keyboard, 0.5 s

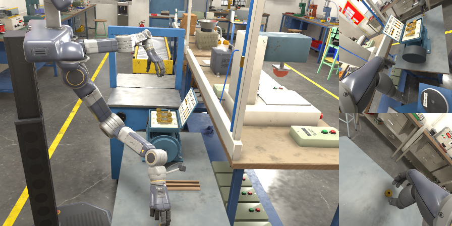R 18 841 837, 0 100 0, 21 1 -98, 38, tips 15 21 125, 24 74 125, 6 73 125, -10 40 66, -21 40 59. L -74 539 1747, 0 100 0, -67 0 74, 96, tips 15 12 123, 21 -106 124, 4 -106 125, -13 -107 122, -28 -104 102. Base. Camera 1631, 2 42 91, 100 -5 0

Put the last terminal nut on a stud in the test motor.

R> f29 x8 thumb 0 4 0 index 0 -4 0 middle 0 -3 0 ring 0 -1 0
